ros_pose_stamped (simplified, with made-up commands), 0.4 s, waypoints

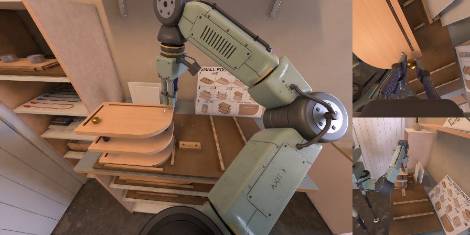R 603 57 269, 5 6 -100, 89 -45 2, 20. Base. Head 5 40. Camera 240 7 490, 76 7 -64, 9 -100 0
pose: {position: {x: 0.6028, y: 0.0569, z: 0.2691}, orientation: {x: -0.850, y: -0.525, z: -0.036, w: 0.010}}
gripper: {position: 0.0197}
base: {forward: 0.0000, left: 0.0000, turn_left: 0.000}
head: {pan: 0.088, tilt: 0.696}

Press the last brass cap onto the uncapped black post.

pose: {position: {x: 0.5904, y: 0.0836, z: 0.2599}, orientation: {x: -0.712, y: -0.702, z: -0.005, w: -0.001}}
gripper: {position: 0.0000}
base: {forward: 0.0001, left: 0.0000, turn_left: 0.000}
